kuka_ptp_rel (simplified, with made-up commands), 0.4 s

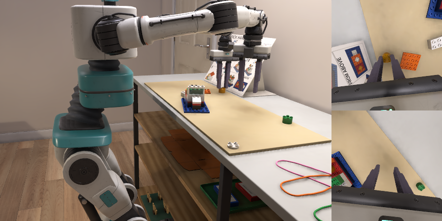R joints 101 22 -99 67 102 -89 3, 570 -145 951, 0 0 -100, 65 -76 0, 45. L joints 94 13 -96 54 96 -88 -53, 597 116 905, -1 0 -100, -100 5 1, 25. Torso joints 330. Base. Camera -67 -1140 1204, 28 91 -29, 96 -29 1

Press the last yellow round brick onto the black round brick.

R: PTP_REL {A1 -0.04, A2 -0.03, A3 -0.01, A4 -0.08, A5 -0.01, A6 0.02, A7 -0.05}
L: PTP_REL {A1 5.75, A2 2.71, A3 1.89, A4 14.26, A5 3.06, A6 -3.86, A7 8.27}
L: GRIP(13.7)
